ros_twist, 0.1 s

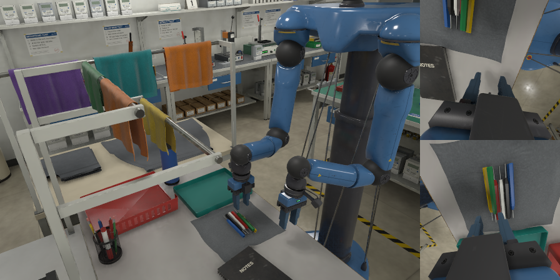R 450 -82 64, 0 0 -100, 100 -5 0, 36. L 390 109 73, 12 -1 -99, -99 5 -12, 41. Base. Camera 1057 674 834, -48 -76 -45, -83 56 -5

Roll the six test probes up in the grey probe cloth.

right_twist: {linear: {x: -0.073, y: -0.049, z: 0.000}, angular: {x: 0.01, y: -0.04, z: 0.01}}
right_gripper: {position: 0.040}
left_twist: {linear: {x: -0.005, y: -0.052, z: -0.028}, angular: {x: 0.03, y: 0.13, z: -0.01}}
left_gripper: {position: 0.041}
cmd_vel: {linear: {x: 0.000, y: 0.000}, angular: {z: 0.00}}
